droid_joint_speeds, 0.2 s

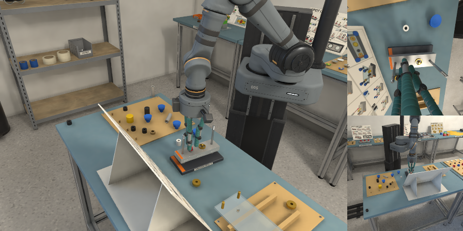R joints -25 84 38 127 -4 17 28, 360 -190 81, 0 0 -100, -100 1 0, 22. Torso joints 868. Base. Camera 1089 20 678, -79 -30 -54, -37 93 2

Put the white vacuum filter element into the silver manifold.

[0.10, -0.11, -0.59, 0.06, -0.16, 0.61, 0.01, 0.74, 0.000, 0.000, 0.000, 0.00]
